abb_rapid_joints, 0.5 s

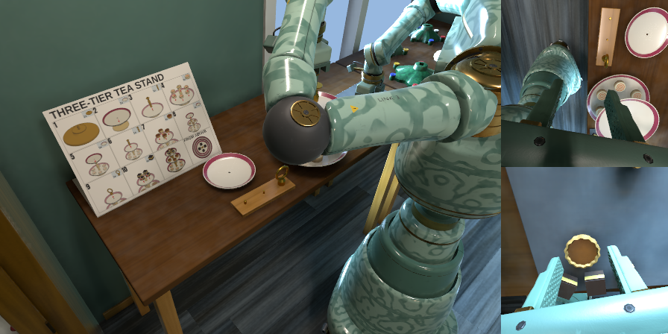R joints 74 62 -107 128 82 -82 107, 306 -260 59, -1 0 -100, -17 -99 0, 56. L joints 94 53 -65 125 160 -143 -172, 360 225 359, 0 0 -100, 84 -55 -1, 52. Torso joints 373. Base. Camera 119 848 752, 37 -64 -67, -87 -50 0
T_ROB_R: MoveAbsJ [74.1,62.3,-107.4,128.2,82.3,-82.2,106.7], vmax, fine, tool0;
T_ROB_R: g_MoveTo 55.5;
T_ROB_L: MoveAbsJ [94.1,53.1,-64.6,125.3,160.5,-143.1,-172.1], vmax, fine, tool0;
T_ROB_L: g_MoveTo 51.8;
Set_torso [373.2];
Set_base [0.0,0.0,0.0];

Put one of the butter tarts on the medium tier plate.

T_ROB_R: MoveAbsJ [72.1,61.2,-107.4,127.1,79.7,-81.0,112.2], vmax, fine, tool0;
Set_base [-0.1,0.1,0.0];
